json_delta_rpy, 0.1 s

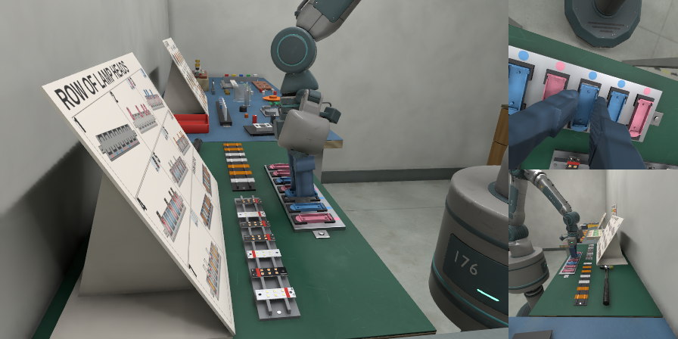R 433 -186 32, -6 16 -98, 27 95 14, 19. Base. Camera 783 357 310, -39 -85 -35, -91 40 2

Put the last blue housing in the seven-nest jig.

{"arm": {"position": {"x": 0.1, "y": 0.0, "z": -2.0}, "rotation": {"roll": 0.1, "pitch": 0.1, "yaw": -0.5}, "grip": 0.19}}
